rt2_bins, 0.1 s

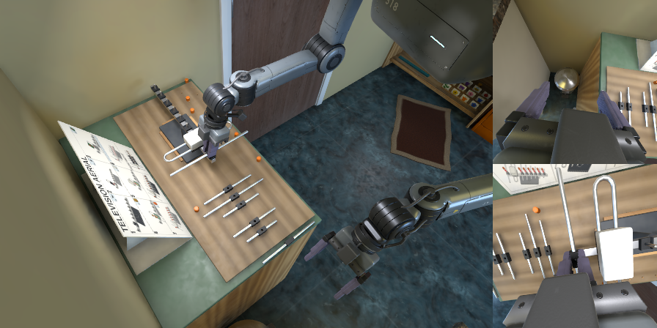R 479 -190 138, 21 5 -98, 22 -98 0, 15. L 372 297 207, 63 11 -76, 17 -98 0, 94. Base. Camera 642 371 967, -25 -48 -84, -91 42 4

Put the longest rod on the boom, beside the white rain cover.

0 128 128 125 128 128 128 255 128 128 128 128 128 128 0 128 128 128
